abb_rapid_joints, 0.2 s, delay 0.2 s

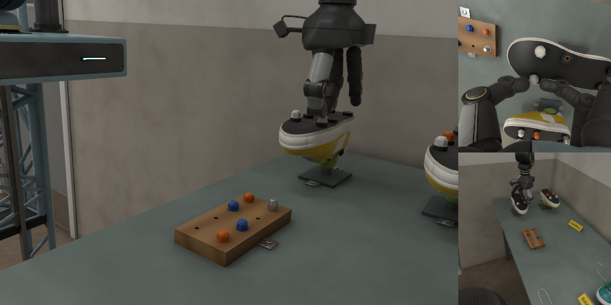R joints -15 32 18 111 -15 39 -53, 592 297 958, 0 0 -100, -9 100 0, 15, tips 0 -20 158, 30 125 157, 0 18 160, -30 125 157. Torso joints 526. Camera 819 -349 1083, -52 80 -30, 83 55 6
MoveAbsJ [-14.5,32.0,18.3,111.4,-15.2,38.8,-53.0], vmax, fine, tool0;
g_MoveTo 15.2;
Set_thumb [0.0,-20.3,158.1];
Set_index [30.3,124.7,157.1];
Set_middle [0.0,18.2,160.0];
Set_ring [-30.3,124.8,156.7];
Set_torso [525.8];

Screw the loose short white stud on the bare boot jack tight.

MoveAbsJ [-5.2,34.5,30.2,111.5,-25.2,40.6,-90.8], vmax, fine, tool0;
g_MoveTo 15.1;
Set_thumb [0.0,-20.3,158.2];
Set_index [30.3,123.9,157.4];
Set_middle [0.0,18.3,159.9];
Set_ring [-30.3,125.1,156.9];
